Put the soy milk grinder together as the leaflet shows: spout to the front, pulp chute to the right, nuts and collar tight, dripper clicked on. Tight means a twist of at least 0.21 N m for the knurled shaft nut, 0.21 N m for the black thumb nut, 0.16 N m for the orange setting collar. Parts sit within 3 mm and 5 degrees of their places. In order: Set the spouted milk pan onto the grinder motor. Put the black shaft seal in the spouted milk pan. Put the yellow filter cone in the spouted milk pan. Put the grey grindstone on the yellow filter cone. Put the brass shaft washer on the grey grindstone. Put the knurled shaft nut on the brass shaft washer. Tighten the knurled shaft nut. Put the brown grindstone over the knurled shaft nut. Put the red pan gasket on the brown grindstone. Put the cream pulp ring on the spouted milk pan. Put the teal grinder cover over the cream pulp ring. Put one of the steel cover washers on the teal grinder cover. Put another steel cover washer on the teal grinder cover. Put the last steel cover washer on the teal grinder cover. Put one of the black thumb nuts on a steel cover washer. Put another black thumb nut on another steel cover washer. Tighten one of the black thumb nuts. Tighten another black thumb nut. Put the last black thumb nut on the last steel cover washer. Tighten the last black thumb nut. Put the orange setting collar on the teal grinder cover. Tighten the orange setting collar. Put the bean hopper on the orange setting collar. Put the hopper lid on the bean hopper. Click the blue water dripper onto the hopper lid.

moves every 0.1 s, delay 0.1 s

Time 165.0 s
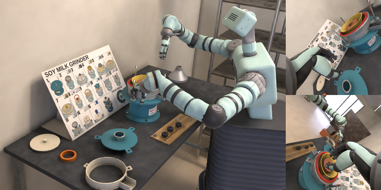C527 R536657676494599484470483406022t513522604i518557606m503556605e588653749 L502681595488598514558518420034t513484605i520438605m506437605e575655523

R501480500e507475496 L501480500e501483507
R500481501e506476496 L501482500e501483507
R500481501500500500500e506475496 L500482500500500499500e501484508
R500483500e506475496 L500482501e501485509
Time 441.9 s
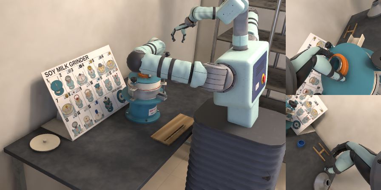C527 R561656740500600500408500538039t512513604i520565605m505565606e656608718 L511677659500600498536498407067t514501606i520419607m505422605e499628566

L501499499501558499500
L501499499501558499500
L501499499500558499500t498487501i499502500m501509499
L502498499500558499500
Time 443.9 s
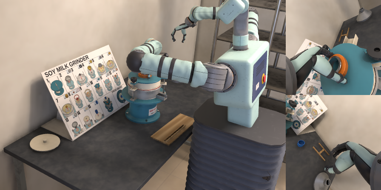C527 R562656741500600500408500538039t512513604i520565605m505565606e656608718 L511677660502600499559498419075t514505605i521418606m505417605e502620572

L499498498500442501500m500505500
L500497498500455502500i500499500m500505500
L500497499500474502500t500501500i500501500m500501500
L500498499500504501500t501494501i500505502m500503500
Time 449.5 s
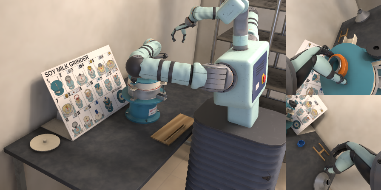C527 R562656740500600500408500538039t512513604i520565605m505565606e656608718 L511677659501600499555499417075t513503605i520417605m506415605e501626570

L500497499500479501500t499495500i500506500m500505500
L500498498500490501500t500498500i500506500m500505500
Lt501501500i500501500m500505500
Lm500505500
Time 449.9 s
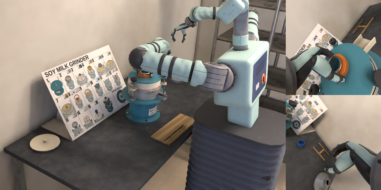C527 R562656741500600500408500538039t512513604i520565605m505565606e656608718 L511677660501600500577499436069t512502604i520421605m506420605e502623574

Lt501494501i500503501m500501500
Lt500486501i500507501m500503500
Lt501481501i499510501m500507500
L500499499500501500500t501482500i499510500m500509499
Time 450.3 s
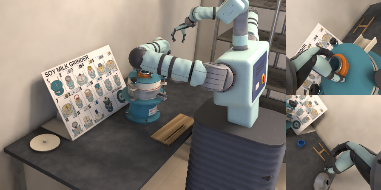C527 R562656740500600500408500538039t512513604i520565605m505565606e656608718 L511677659500600500577499436066t512500605i520422605m506421605e502623574

L500499499500508500500
L500499499500515500500
L500498499500518500500m500508500
L501498499501518500500t501482500
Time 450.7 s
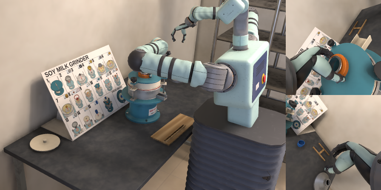C527 R562656740500600500408500538039t512513604i520565605m505565606e656608718 L511677660500600499563499423066t513500605i520422605m505422605e501625571

L501498499501518500500
L501498499500518500500
L501499499500518500500
L501498499500518500500
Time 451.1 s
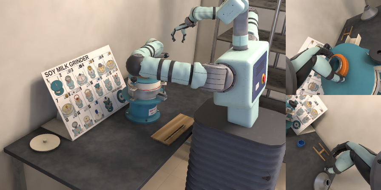C527 R562656740500600500408500538039t512513604i520565605m505565606e656608718 L511677660500600499540499408066t513500604i520422605m505422605e499628567

L501498499500518500500
L501499499500518500500
L501498499501518500500
L501498499501518499500
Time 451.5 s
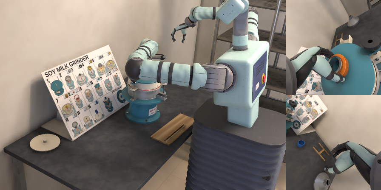C527 R562656740500600500408500538039t512513604i520565605m505565606e656608718 L511677660500600500513500401066t512500604i519423605m505422605e499631564

L501498499500518500500
L501498499500518500500
L501498499500518500500
L501498499500519500500
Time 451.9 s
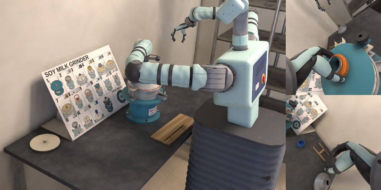C527 R562656740500600500408500538039t512513604i520565605m505565606e656608718 L511677660500600500485500401066t513500604i520423605m505422605e499634564

L501498499500519500500
L501498499500518500500
L501498499500518500500
L502498499500518500500
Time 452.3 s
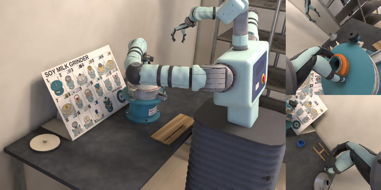C527 R562656740500600500408500538039t512513604i520565605m505565606e656608718 L511677660500600499458500409066t513501604i520423605m505422605e500637567

L502498498500518500500
L502498498500518500500t499482500
L501498499500518500500
L501498499500518500500
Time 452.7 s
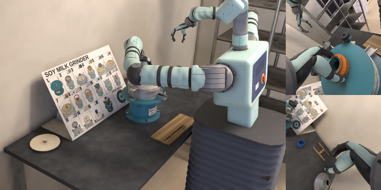C527 R562656741500600500408500538039t512513604i520565605m505565606e656608718 L511677660500600500435500424066t512501604i520423605m505422605e501639572

L501498499500518501500
L501498499500518501500
L501498498500518500500
L501498498500518500500
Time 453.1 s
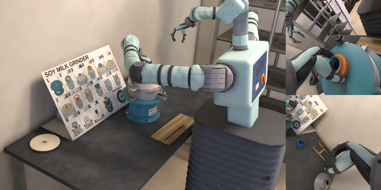C527 R562656740500600500408500538039t512513604i520565605m505565606e656608718 L511677659500600500416500445066t512501604i520423605m505422605e504640578

L501498499500518501500
L501498499500517501500
L502498498500510500500
hold
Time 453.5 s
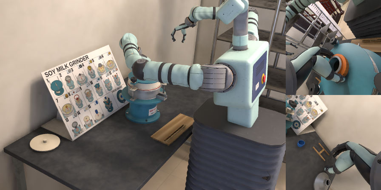C527 R562656741500600500408500538039t512513604i520565605m505565606e656608718 L511677660500600500406500465066t513501604i520423605m505423605e506639584

hold
hold
L501498498499504501500t499490501i500504501m500503500
L501498498499508501500t501500500i501500500m500501500
L501498499500507500500t500501500i500499500m500499500
